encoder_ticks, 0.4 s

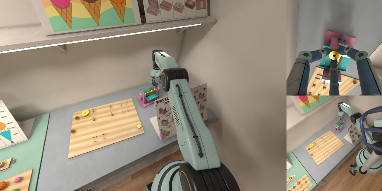R joints 18 65 36 1 75 171, 669 -212 144, 0 0 -100, -99 16 0, 21, tips 0 -19 146, 17 9 146, -16 9 146. Torso joints 322. Base. Camera 42 177 754, 63 -28 -72, -40 -91 0
2248,2791,2457,2061,2902,3996,21,0,-19,146,17,9,146,-16,9,146,322,0,0,2048

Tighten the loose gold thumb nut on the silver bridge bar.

2247,2789,2458,2061,2903,3770,30,0,-23,146,20,11,146,-20,12,146,322,0,0,2048
